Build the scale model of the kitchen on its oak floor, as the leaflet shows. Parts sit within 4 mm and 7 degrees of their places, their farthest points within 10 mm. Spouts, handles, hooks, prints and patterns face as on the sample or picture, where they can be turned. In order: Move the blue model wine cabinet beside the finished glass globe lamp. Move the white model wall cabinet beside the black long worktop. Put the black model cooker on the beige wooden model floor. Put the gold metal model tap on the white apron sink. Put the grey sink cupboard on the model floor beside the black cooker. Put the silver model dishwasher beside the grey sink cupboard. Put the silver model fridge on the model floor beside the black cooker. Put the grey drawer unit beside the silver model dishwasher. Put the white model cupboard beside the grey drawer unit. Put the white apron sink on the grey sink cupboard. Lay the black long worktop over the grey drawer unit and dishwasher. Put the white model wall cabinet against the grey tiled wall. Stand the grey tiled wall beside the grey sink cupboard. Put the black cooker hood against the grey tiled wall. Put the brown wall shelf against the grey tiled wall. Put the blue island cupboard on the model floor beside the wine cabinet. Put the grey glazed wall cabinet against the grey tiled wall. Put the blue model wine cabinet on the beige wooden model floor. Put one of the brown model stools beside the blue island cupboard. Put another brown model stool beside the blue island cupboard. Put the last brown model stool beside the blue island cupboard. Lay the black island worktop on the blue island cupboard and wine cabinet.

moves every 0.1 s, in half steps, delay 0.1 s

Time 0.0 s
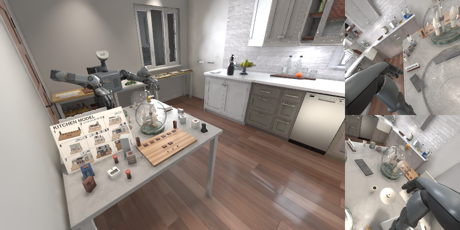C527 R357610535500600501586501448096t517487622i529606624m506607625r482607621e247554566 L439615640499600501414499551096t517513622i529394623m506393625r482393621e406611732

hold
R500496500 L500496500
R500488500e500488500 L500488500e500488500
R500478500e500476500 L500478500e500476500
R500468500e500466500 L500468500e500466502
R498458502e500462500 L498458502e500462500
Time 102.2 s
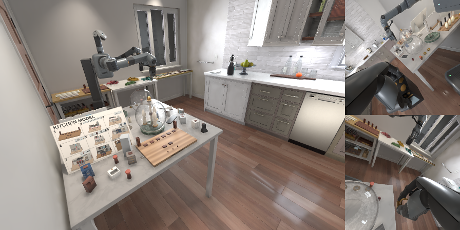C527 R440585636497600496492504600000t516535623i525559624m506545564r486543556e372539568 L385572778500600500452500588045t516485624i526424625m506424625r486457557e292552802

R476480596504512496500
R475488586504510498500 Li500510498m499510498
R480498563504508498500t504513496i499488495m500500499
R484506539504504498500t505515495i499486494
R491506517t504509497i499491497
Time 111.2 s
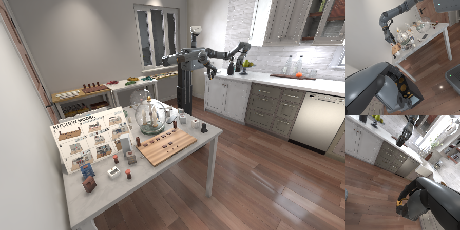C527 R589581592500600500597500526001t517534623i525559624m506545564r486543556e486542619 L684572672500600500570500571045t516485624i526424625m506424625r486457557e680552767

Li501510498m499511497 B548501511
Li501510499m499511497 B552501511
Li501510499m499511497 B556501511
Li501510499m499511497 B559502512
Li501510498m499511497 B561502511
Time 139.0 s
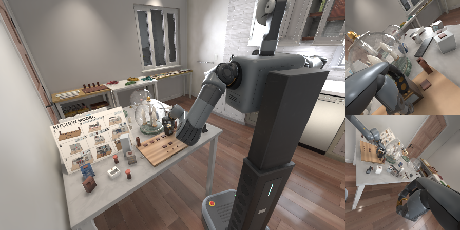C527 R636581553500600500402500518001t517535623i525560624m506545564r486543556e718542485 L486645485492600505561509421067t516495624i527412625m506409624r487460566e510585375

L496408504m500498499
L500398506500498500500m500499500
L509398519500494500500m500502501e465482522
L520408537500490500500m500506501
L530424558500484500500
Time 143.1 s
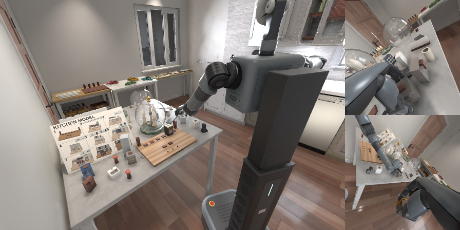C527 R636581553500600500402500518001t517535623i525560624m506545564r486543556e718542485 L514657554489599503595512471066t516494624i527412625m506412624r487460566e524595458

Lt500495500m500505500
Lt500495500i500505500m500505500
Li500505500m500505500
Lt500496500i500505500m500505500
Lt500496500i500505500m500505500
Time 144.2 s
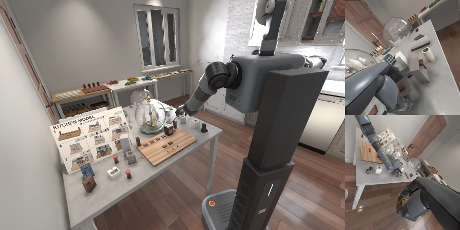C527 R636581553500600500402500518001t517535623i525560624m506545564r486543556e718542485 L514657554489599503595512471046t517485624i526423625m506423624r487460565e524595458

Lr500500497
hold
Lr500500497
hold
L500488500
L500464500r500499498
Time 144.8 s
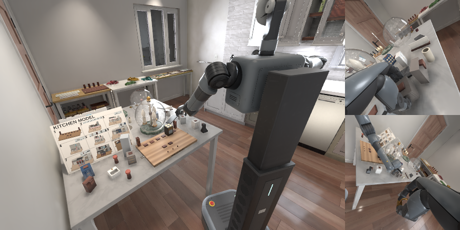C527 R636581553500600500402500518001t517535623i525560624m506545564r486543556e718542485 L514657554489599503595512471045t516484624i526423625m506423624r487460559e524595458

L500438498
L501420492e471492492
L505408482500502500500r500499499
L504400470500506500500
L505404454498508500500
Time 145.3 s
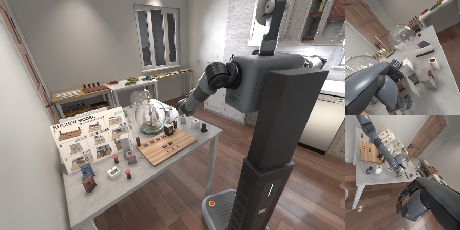C527 R636581553500600500402500518001t517535623i525560624m506545564r486543556e718542485 L515640552489599504595512471045t516485624i526423625m506423624r487458557e519594455

L506412437498510500500
L505424422498512500500e458504442
L500438410498514500500e455502429
L492450404498518500500e457500417
L484462401498520498500e456494403
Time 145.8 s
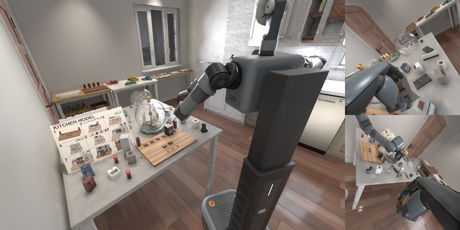C527 R636581553500600500402500518001t517535623i525560624m506545564r486543556e718542485 L516618534489599505591512461045t516485624i526423625m506423624r487458557e508595441

L474472397498520498500e455486389
L463482396500520500500e458476376
L454490401500520500500e464462366
L446496407498522500500
L438502414498522500500
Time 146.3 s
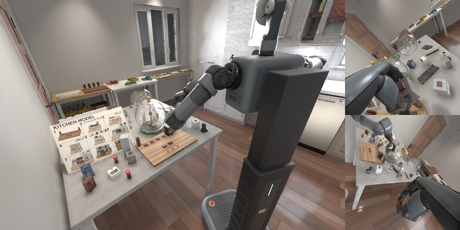C527 R636581553500600500402500518001t517535623i525560624m506545564r486543556e718542485 L508611506491599507582511444045t516485624i526423625m506423624r487458557e497590408

L431506420500520502500
R502500500 L423514427500520502500
L418524433498520502500
L414534443500516502500e531450420
L415548453500514500500
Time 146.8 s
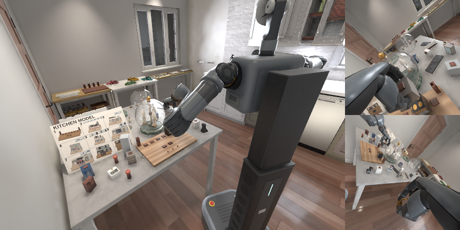C527 R636581553500600500402500518001t517535623i525560624m506545564r486543556e718542484 L488614485493599507569510429045t516485624i526423625m506423624r487458557e500573373

L430568466500510500500
L457590481500506502500
R498500500 L479596491
L494590496
L500574498
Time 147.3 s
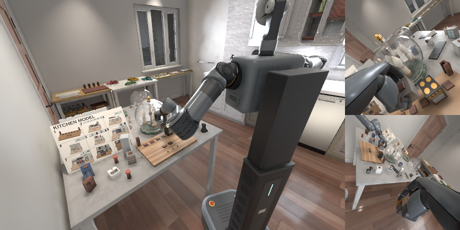C527 R636581553500600500402500518001t517535623i525560624m506545564r486543556e718542484 L473634477493599508563511423045t516485624i526423625m506423624r487458557e506572367

L502554500
L502534500e506514508
R500500500 L500520500
L500512500
L500506500
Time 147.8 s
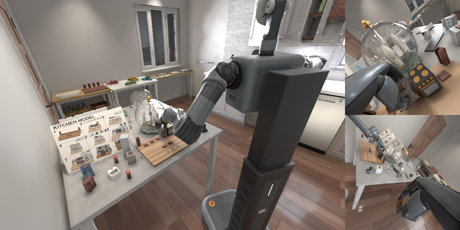C527 R636581553500600500402500518001t517535623i525560624m506545564r486543556e718542485 L473648477493599508563511423045t516485624i526423625m506423624r487458557e510579369

hold
hold
L506502502500500498500t504478496r500499500
L510504505500502496500
L508504505
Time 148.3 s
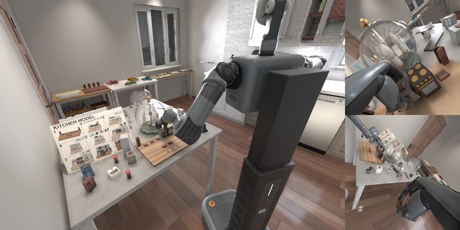C527 R636581553500600500402500518001t517535623i525560624m506545564r486543556e718542485 L474649477494599508563510423045t517485624i526423625m506423624r486457557e510580369

L506502504498500498500
L504504500
L502508500
L500516500t501478496m500510498
L500520500
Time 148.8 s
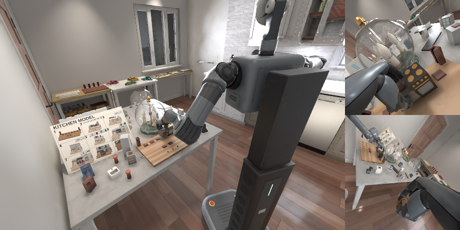C527 R636581553500600500402500518001t517535623i525560624m506545564r486543556e718542485 L475651478495600507563509423045t518485624i526423625m506424624r486457557e510580370

L500518500
L500514500
L500510500
hold
L500512500
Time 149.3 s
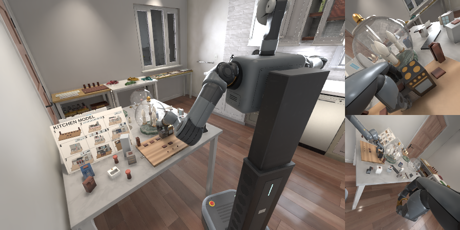C527 R636581552500600500402500518001t517535623i525560624m506545564r486543556e718542485 L475654478494600508563509423045t517485624i526424624m506424624r486457557e511582371

R498500502
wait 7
L502506500t501482497i499509499m500508498
L502504500t500493500i500503500m500503500
L502504502t500501500i500499500m500499500
Lt500501500i500499500
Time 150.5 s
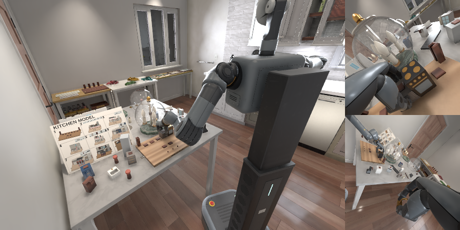C527 R636581553500600500402500518001t517535623i525560624m506545564r486543556e718542484 L475654478495600507563509423045t516485624i526423625m506423624r486457557e511582371

L502504500t501501500i500498500m500498500
L500502498t501502500i500498500m500498500
R498500500 Lt501505500i500495500m500495500r500500501
L500496500t500508500i501491500m500491500r500501505
L500476500t500506500
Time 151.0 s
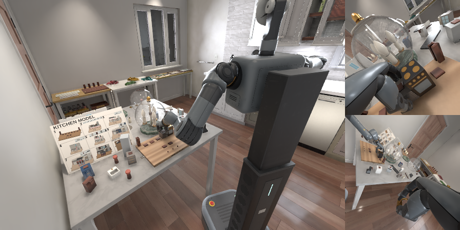C527 R636581553500600500402500518001t517535623i525560624m506545564r486543556e718542484 L475654478495600507563509423055t517490624i527418625m506419624r486457557e511583371

L500450500r500501505
L500424502m500495500r500501505
L498406506m500494500r500501504e471450484
R502502502 L499394510m500493500r500501503e465442486
L501390510500502500500m500494500e467442488
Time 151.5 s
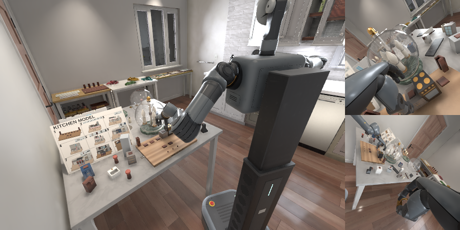C527 R636581552500600500402500518001t517535623i525560624m506545564r486543556e718542485 L475637477495600508563509423066t517495624i527412625m506413625r487459565e508575368

L499388510502502498500m500497500e469442492
L493390512502502494500m500501500
R498498500 L487392519503500492500
L484394527507498488500m500502500
L482400539509496483500
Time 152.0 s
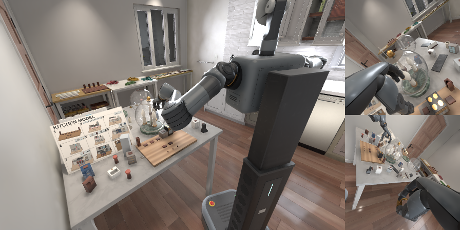C527 R636581553500600500402500518001t517535623i525560624m506545564r486543556e718542485 L473607482500599511563508423067t517495624i527412625m506411625r487460566e499561367

L485406549509494481500
L488414559509490477500e453476557
L490424565508486475500e452470563
L496440568506484476500
L504456570504482476500
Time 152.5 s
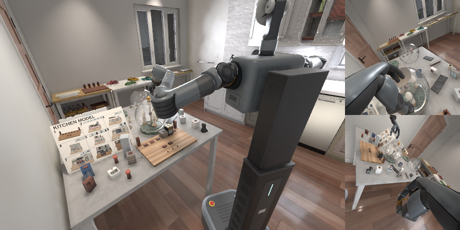C527 R636581553500600500402500518001t517535623i525560624m506545564r486543556e718542485 L470585495516597518570502429067t517495624i527412625m506411625r487460566e488555379

L510474569502478476500
L514488569499476478500
L522502569497476480500
L526514566495474482500
L526524559491472487500e484458571
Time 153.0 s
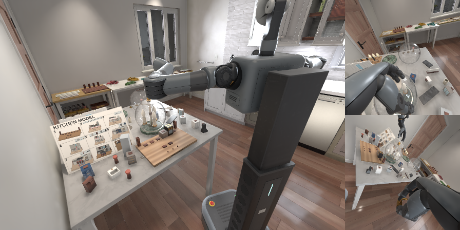C527 R636581553500600500402500518001t517535623i525560624m506545564r486543556e718542485 L474579516533591524583484447067t517495624i527412625m506411625r487460566e479542398

Rt501506498 L523530549491472489500e489524573
L531540548489474491500e495568574
L541554548486474493500
L549562545484472497500
R502502500 L554568537482472501500
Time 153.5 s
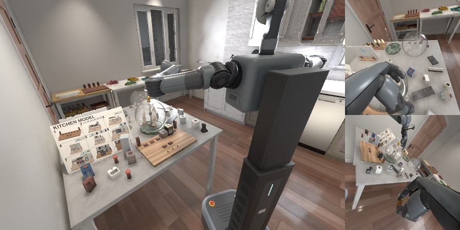C527 R636581553500600500402500518001t517534623i525559624m506545564r486543556e718541485 L483591530535591522592471473067t517495624i527412625m506411625r487460566e477548419

R504500500 L558566526482474505500e519544577
L557568516483476509500e522538569
L553570509483476511500e528540562
L552572503485478513500e532538558
L554576495485480515500
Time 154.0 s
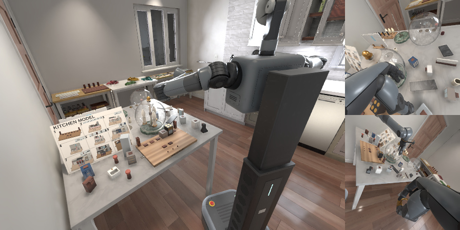C527 R636581553500600500402500518001t517534623i525559624m506545564r486543556e718542484 L498609535524596514597476500067t517495624i527412625m506411625r487460566e482561440

R498500500 L558578490485480517500
L559578486485482517500
L557578482487484519500
L549574483489486517500
L535560486493490512500
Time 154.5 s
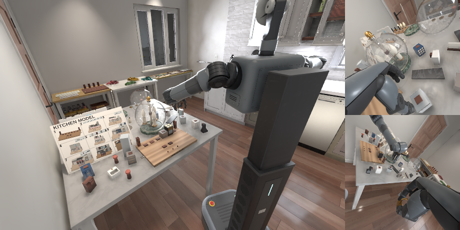C527 R636581553500600500402500518001t517534623i525559624m506545564r486543556e718542485 L511629532507600504598492518067t517495624i527412625m506411625r487460566e494573452

L519542489497494508500
L507526492498498504500
L504514496
L502508498
hold
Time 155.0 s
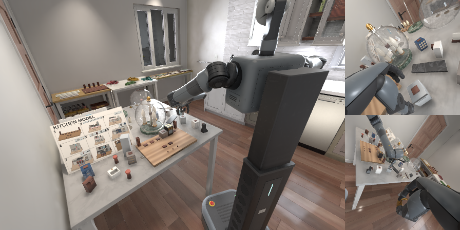C527 R636581553500600500402500518001t517534623i525559624m506545564r486543556e718542485 L516639530500600501597500523067t517495624i527412625m506411625r487460566e500578455

hold
hold
L493514516498500500500e507494516
L490532531
R502500500 L494546526498502500500
L497552512
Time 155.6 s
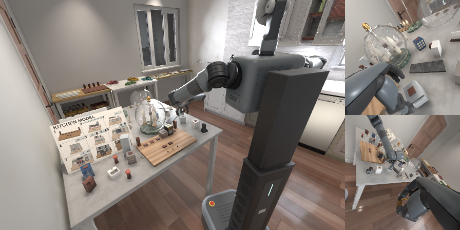C527 R636581553500600500402500518001t517534623i525559624m506545564r486543556e718542485 L515643533500600500597500523067t517495624i527412625m506411625r487460566e502578458

L498544502
L500532498
R498498498 L498520498
L500510498
L500504500
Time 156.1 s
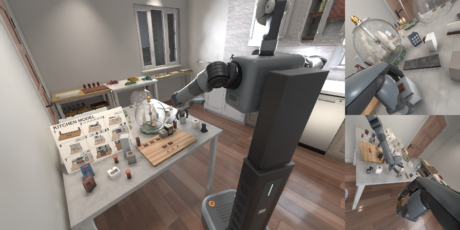C527 R636581553500600500402500518001t517534623i525559624m506545564r486543556e718542484 L515653534500600499598500522067t517495624i527412625m506411625r487460566e506581460

hold
R500500500
hold
Lt500498500i500503500m500503500
Lt500496500i499505500m500505500
Li500505500m500505500
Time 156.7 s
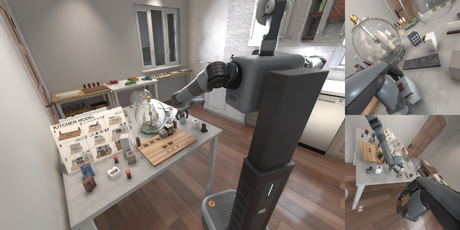C527 R636581553500600500402500518001t517534623i525559624m506545564r486543556e718542485 L515654535500600499598500522066t517495624i527413625m506412625r487460566e506581460

Lt500496500i500505500m500505500
Lt500496500i500505500m500505500
Lt500496500i500505500m500505500
Lt500496500i500505500m500505500
Lt500496500i500505500m500505500
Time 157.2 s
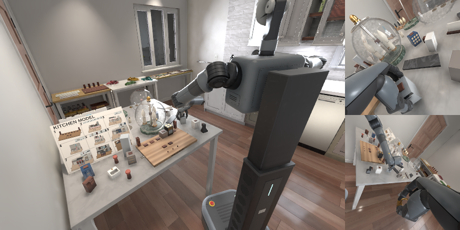C527 R636581553500600500402500518001t517534623i525559624m506545564r486543556e718542485 L515654535500600499598500522052t517489624i526421625m506420625r487460566e506581460

Lt500496500i500505500m500505500
Lt500499500i500501500m500501500
Lt500491499i500503500m500503499r500500499
Lt501482498i500507499m500507498r500500497
Lt501478496i499510498m500510497
Lr500500497
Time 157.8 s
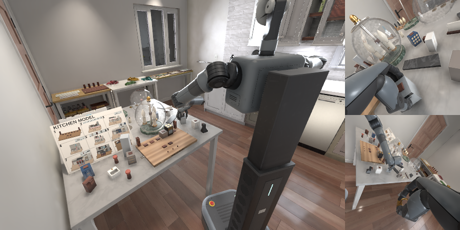C527 R636581553500600500402500518001t517534623i525559624m506545564r486543556e718542485 L515654535500600499598500522046t517486624i526424625m506424625r487460565e506581460

Lt502478496i499512498m500512497r500500497
Lr500500497
Lr500500497
L500496500
L500476500r500499497
L498450502500500498500e482482501
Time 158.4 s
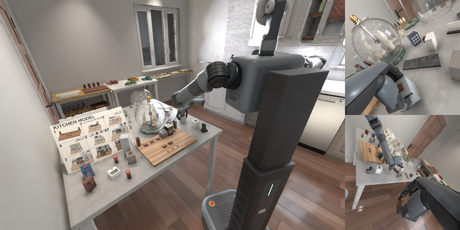C527 R636581553500600500402500518001t517534623i525559624m506545564r486543556e718542485 L515654535500600499598500522044t517486624i526425625m506425625r487459560e506581460

L494428504501500492500e470472496
L488412505503500484500r500499499e463470486
L480400499506502476500e452466473
L474396494508504471500e445462461
L467398482508508471500e445460449
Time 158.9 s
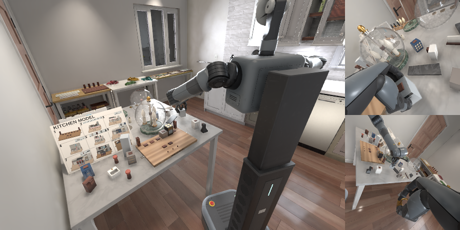C527 R636581553500600500402500518001t517534623i525559624m506545564r486543556e718542485 L514636535509600501597491522044t517486624i526425625m506425625r487458557e497574456

Rt502507499 L462404470508514473500
L457410457509520479500
L455418447509524485500
L452428439509528491500
L452440433510532499500
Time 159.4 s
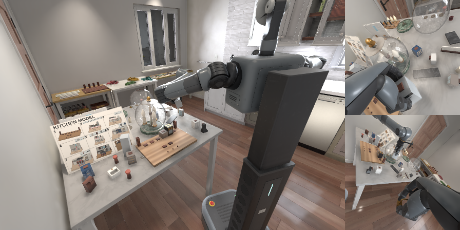C527 R636581553500600500402500518001t517534624i525560624m506545564r486543556e718542485 L503608526533594507594466505044t517486624i526425625m506425625r487458557e482563437

L454454433508534505500
L458466435506532508500e484416403
R502500500 L462478442507528510500e495412414
L467488452505524510500e503414426
L471494456503524510500e510442437
